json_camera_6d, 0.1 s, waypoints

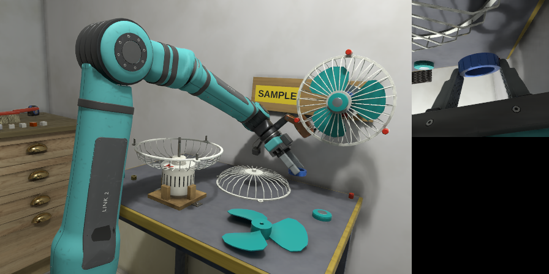R 299 103 904, 58 77 -26, 50 -9 86, 54. Camera 1185, 6 -98 -20
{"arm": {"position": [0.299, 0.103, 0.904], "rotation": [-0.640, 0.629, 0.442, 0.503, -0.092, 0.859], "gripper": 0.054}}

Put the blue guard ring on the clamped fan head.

{"arm": {"position": [0.250, 0.061, 0.901], "rotation": [-0.696, 0.638, 0.330, 0.329, -0.124, 0.936], "gripper": 0.044}}
